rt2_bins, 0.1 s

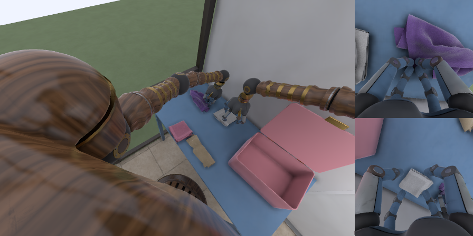R 692 6 945, 0 0 -100, 49 87 0, 80, tips 0 -50 179, 50 0 179, 0 50 179, -49 0 179. L 836 224 811, -8 12 -99, -67 73 14, 13, tips 0 18 179, 14 1 179, 0 -14 178, -17 1 179. Base. Head 35 58. Camera 96 40 1684, 43 30 -85, 57 -82 0

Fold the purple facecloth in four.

0 128 128 128 128 128 128 151 128 128 128 128 128 128 128 128 128 128 128 128 130 125 128 128 128 128 248 128 127 128 128 128 128 128 129 128 128 128 128 128 128 128 128 128
